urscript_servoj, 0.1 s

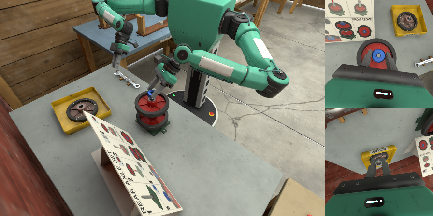R joints 83 62 -86 132 -129 73 -92, 550 -228 164, 62 10 -78, 12 97 23, 18. L joints 79 42 -71 112 -117 71 37, 640 102 215, 53 -35 -77, -55 -84 0, 41. Torso joints 589. Base. Camera 1113 488 764, -56 -39 -73, -59 81 2
servoj([1.4418, 1.0752, -1.4939, 2.3124, -2.2559, 1.2743, -1.6119]) # right
rq_move(213) # right
servoj([1.3727, 0.7322, -1.2466, 1.9624, -2.0403, 1.2387, 0.6375]) # left
rq_move(161) # left
set_torso([0.589])
set_base([0.000, 0.000, 0.0000])

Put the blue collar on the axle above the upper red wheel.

rq_move(255) # right
servoj([1.3627, 0.7343, -1.2505, 1.9642, -2.0510, 1.2302, 0.6389]) # left
rq_move(183) # left
set_base([0.000, 0.000, -0.0001])
